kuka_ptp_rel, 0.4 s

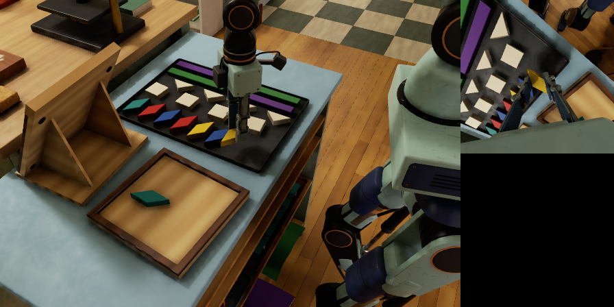R joints 16 33 13 127 -20 21 -21, 406 -31 67, 1 0 -100, -58 82 -1, 31. Torso joints 405. Base. Camera 253 678 689, 17 -70 -70, -97 -23 0

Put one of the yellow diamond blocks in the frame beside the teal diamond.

PTP_REL {A1 -0.61, A2 0.53, A3 7.86, A4 -6.21, A5 -4.06, A6 8.06, A7 -12.32}
GRIP(27.2)
